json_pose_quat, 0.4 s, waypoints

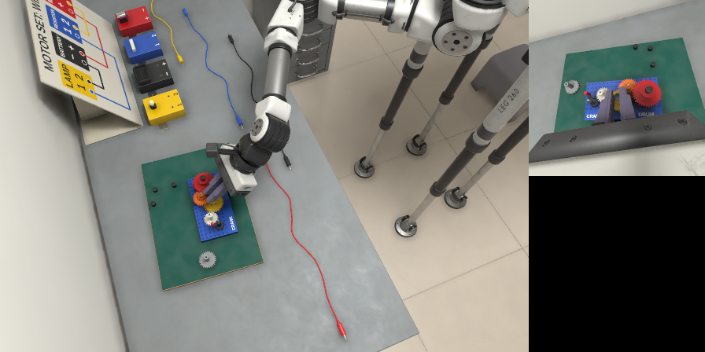R 883 21 881, 68 -4 -73, -6 -100 0, 11. Base. Camera 938 431 1756, -19 -40 -89, -89 46 -2
{"arm": {"position": [0.883, 0.021, 0.881], "rotation": [0.010, 0.930, -0.028, 0.366], "gripper": 0.011}, "base": [0.000, 0.000, 0.000]}

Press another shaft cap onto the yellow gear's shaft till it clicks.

{"arm": {"position": [0.884, 0.021, 0.873], "gripper": 0.000}}
